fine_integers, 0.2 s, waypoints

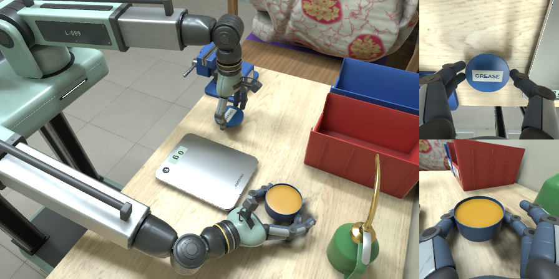R 814 112 23, 49 84 -21, 87 -48 12, 92, tips 0 -64 145, 12 61 147, -12 29 148. L 582 301 46, 2 0 -100, -3 -100 0, 78, tips 0 46 146, 12 -49 147, -12 -51 146. Camera 863 -247 624, -37 56 -74, 87 49 -6
81436,11171,2292,-17407,-11445,-15147,9169,0,-6386,14543,1151,6099,14658,-1151,2885,14790,58158,30072,4585,-31395,429,-268,7825,0,4569,14602,1152,-4871,14691,-1151,-5060,14649

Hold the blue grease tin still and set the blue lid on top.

81451,11172,2256,-17406,-11444,-15144,8972,0,-6285,14566,1152,6138,14650,-1151,2690,14767,62480,26493,6692,-31473,1941,-1201,6345,0,4127,14592,1152,-4779,14719,-1152,-4584,14664
